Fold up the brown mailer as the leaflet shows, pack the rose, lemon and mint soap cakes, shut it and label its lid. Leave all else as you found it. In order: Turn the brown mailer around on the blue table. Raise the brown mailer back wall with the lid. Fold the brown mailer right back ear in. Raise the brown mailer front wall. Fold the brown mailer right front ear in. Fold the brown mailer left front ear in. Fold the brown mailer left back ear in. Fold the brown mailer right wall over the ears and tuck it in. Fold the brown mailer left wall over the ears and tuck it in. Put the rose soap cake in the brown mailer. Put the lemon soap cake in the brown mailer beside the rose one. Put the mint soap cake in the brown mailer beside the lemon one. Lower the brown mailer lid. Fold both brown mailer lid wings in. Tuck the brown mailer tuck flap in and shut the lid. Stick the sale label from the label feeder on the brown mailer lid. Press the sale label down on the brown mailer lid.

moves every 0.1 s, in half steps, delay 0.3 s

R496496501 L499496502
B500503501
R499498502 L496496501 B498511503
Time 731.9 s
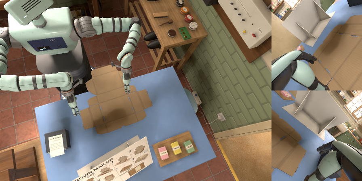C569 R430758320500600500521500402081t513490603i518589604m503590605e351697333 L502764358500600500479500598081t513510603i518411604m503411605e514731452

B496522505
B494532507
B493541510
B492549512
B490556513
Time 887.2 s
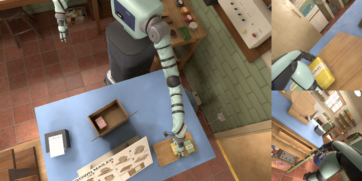C569 R402751436499599483496483402052t513507605i518572606m503572605e405733536 L582787262500600500466499594081t513520598i518402600m503401600e575743358

Lt500491502i500499500m500511501
Lt500490501m500512500
Lm500505500
Lt500497500m501500500
Lt500495501i500505501m500502500
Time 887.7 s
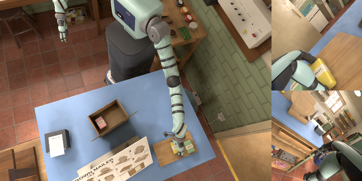C569 R402751436499599483496483402052t513507605i518572606m503572605e405733536 L582787262500600500466499594075t513506604i518418606m503418605e575743358

Lt500489502i499509502m500505500
L501490502t500484502i499512502m500508500
L501462502t500484501
L499430504
L488412516
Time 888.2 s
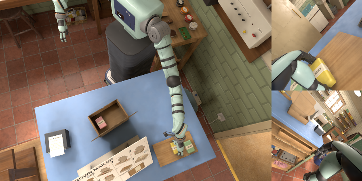C569 R402751436499599483496483402052t513507605i518572606m503572605e405733536 L582787262500600500466499594069t513501605i518419606m503420605e575743358

L473412530500498500500
L453442553500496500500
L435474572500496500500
L427490579502496499500
L423496580502496499500
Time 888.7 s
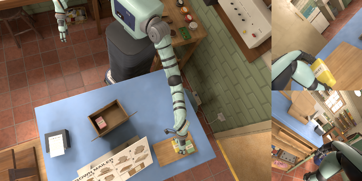C569 R402751436499599483496483402052t513507605i518572606m503572605e405733536 L578769267500600500465500594068t513501605i517420606m503420605e577746361

L425498581502496501500e465550537
L425498581502496501500e458546535
L425498579502496499500e445544534
L425498579502496499500e435542535
L425498579502496501500e427538537
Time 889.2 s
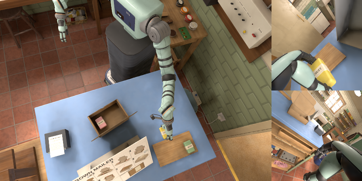C569 R402751436499599483496483402052t513507605i518572606m503572605e405733536 L558767288500600499461501592068t513501605i517420606m503420605e569761373

L423498580502496501500e422534541
L423498580502494499500e419528544
L425498579e418524548
L425498579502496499500e419518552
L422498576502496501500t499485501i501508501e423512551
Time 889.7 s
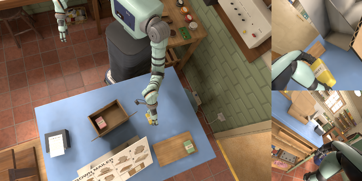C569 R402751436499599483496483402052t513507605i518572606m503572605e405733536 L537767310500600499457501590068t513501605i517420606m503420605e550771384

L414498562502494501500e425502542
L408498543502494499500e425494528
L403498509502494499500e429482499
L402500476502494501500e436474470
L407498451501494502500e443466454
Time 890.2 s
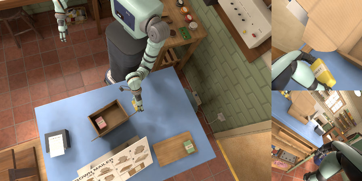C569 R402751436499599483496483402052t513507605i518572606m503572605e405733536 L514767328500600499453501588068t512501605i518420606m504420605e531773396

L413498441500494500500e451460445
L416498438500494500500t501484501e456454440
L419504440499494502500e463454442
L437526453
L460552468499498502500
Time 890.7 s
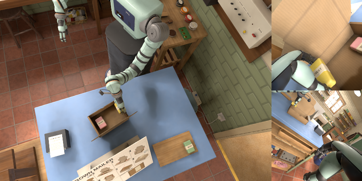C569 R402751436499599483496483402052t513507605i518572606m503572605e405733536 L488768318501600501447500585068t512501605i518420606m504420605e515763384

L483568484
L499572496
L504558501
L504540501
L502520501t502484501i499507501m499507500e515502494
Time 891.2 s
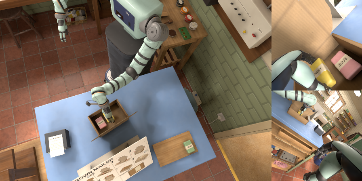C569 R402751436500599483496483402052t513507605i518572606m503572605e405733536 L475781309501600500445500583068t513501605i519420606m504420605e515760378

L502504499e509500493
hold
hold
L502500499t501488501i500506501m500506500
Lt500496500i500502500m500502500
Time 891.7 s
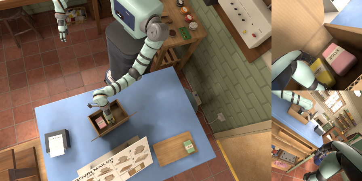C569 R402751436500599483496483402052t513507605i518572606m503572605e405733536 L475788309500600500445500584068t513501605i518420606m503420605e518761377

Lt500501500i500499500m500499500
Lt500501500m500498500
Lt500501500i500498500m500498500
Lt500502500i500498500m500497500
Lt500505499i500494498m500493500
Lt500506499i500493498m500493500
Li500493497
hold
Li500499500
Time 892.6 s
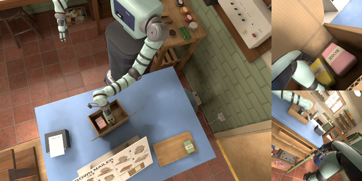C569 R402751436500599483496483402052t513507605i518572606m503572605e405733536 L475789309500600500445500583080t513507604i518414605m503414606e518761377

hold
L502488501
L502450501
L505414503
L521412515i500501500
L542426530500502500500
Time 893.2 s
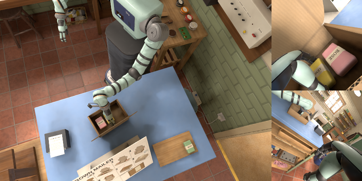C569 R402751436500599483496483402052t513507605i518572606m503572605e405733536 L475787309500600500445500583081t513510603i518411604m503411605e516761377

L564456544500504500500e518528534
L580484556499504498500e538540545
L588498562501504498500e543542556
L590500562502504499500e545538556
L594498553501504498500
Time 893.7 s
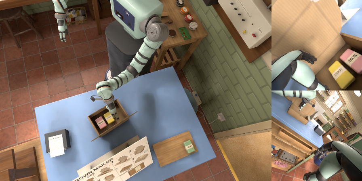C569 R402751436500599483496483402052t513507605i518572606m503572605e405733536 L486769317499600499447500585081t513510603i518412604m503411605e518766386

L598498539501504498500t500501500i500498500m501499500
L601500511501504498500
L603500481502504499500t500502499i500498499m500498499e568510489
L598500458502504499500m500498499e570502468
L590500443m500498499e570494460
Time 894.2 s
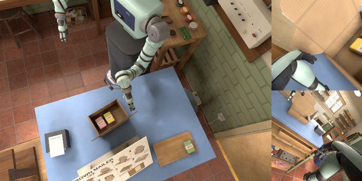C569 R402751436500599483496483402052t513507605i518572606m503572605e405733536 L511768330499600499451500587081t513511603i518410604m503411605e532774397

L586498438499502498500t500501499i500499499e573488457
L586496436499504498500m500499499e577482457
L586496436t500502499i500498499m500498499e580478461
L586498438498502501500t500501500m500499500e582472466
L586498436498504501500t500503499i500498499m500498499e581468469
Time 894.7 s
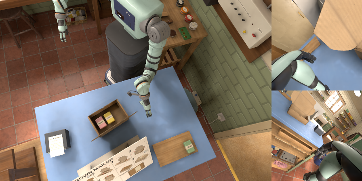C569 R402751436500599483496483402052t513507605i518572606m503572605e405733536 L537769316500600501454500589081t513513602i518409603m504408604e552772387

L586498436t500501500i500499500m500500499e575464471
L586498436498502501500t500502498i500498499m500498498e569462472
L584498437498504501500t500501499m500498499e563458474
L586496436t500502499i500498499m500497499e555456474
L586496438498502499500t500503499i500497499m500497499
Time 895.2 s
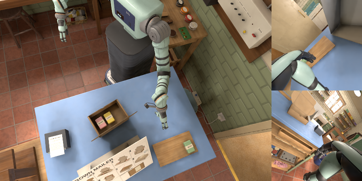C569 R402751436499599483496483402052t513507605i518572606m503572605e405733536 L562769296500600501457499590081t513515601i518406602m504406603e572763378

L585498439498502499500t500502499i500498499m500498499
L586498438498502501500t500502499i500499499
L586498436498504501500t500502499i500499499m500499499
L582500437t500501499
L576514445495502497500t500502499i500498499m500498499
